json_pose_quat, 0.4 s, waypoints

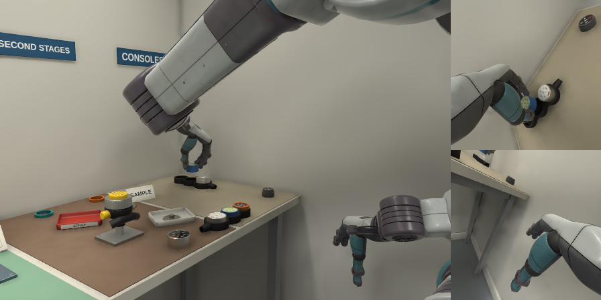R 303 -248 749, 28 -12 -95, 77 -57 30, 119, tips 21 -14 152, 30 130 154, 6 130 155. L 862 -125 931, 32 1 -95, -1 100 0, 37, tips 22 -29 153, 30 -86 155, 6 -86 155. Base. Camera -196 574 1184, 77 -62 -16, -62 -78 1
{"right": {"position": [0.303, -0.248, 0.749], "rotation": [0.120, 0.880, 0.449, 0.098], "gripper": 0.119, "thumb": [0.021, -0.014, 0.152], "index": [0.030, 0.130, 0.154], "middle": [0.006, 0.130, 0.155]}, "left": {"position": [0.862, -0.125, 0.931], "rotation": [0.163, -0.007, 0.987, 0.002], "gripper": 0.037, "thumb": [0.022, -0.029, 0.153], "index": [0.030, -0.086, 0.155], "middle": [0.006, -0.086, 0.155]}, "base": [0.000, 0.000, 0.000]}

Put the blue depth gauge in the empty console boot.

{"right": {"position": [0.302, -0.248, 0.749], "rotation": [0.121, 0.881, 0.446, 0.102]}, "left": {"position": [0.866, -0.124, 0.926], "rotation": [0.169, -0.010, 0.986, 0.004], "gripper": 0.022, "thumb": [0.024, -0.042, 0.150], "index": [0.030, -0.076, 0.153], "middle": [0.006, -0.081, 0.153]}}
